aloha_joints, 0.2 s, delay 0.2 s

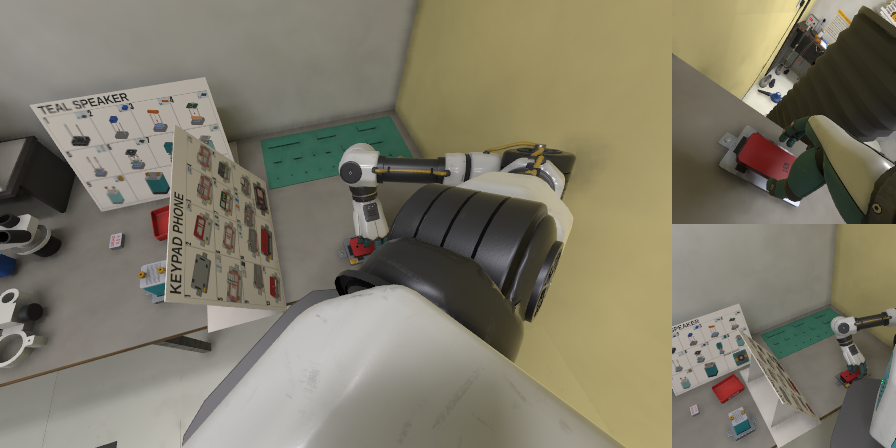R joints -26 63 122 86 -99 -116, 162 -365 47, -2 -2 -100, -82 57 1, 58, tips 15 10 124, 24 83 125, 6 83 125, -10 41 64, -21 39 59. Torso joints 448. Base. Head -50 60. Camera 33 -57 684, 32 -38 -87, -76 -64 0
[-0.461, 1.095, 2.125, 1.508, -1.736, -2.031, 0.60, 0.015, 0.010, 0.124, 0.024, 0.083, 0.125, 0.006, 0.083, 0.125, -0.010, 0.041, 0.064, -0.021, 0.039, 0.059, 0.448, 0.000, 0.000, 0.000, -0.871, 1.046]

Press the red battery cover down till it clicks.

[-0.467, 1.100, 2.128, 1.507, -1.727, -2.031, 0.55, 0.015, 0.016, 0.124, 0.024, 0.077, 0.125, 0.006, 0.077, 0.125, -0.010, 0.041, 0.066, -0.021, 0.039, 0.059, 0.448, 0.000, 0.000, 0.000, -0.871, 1.045]
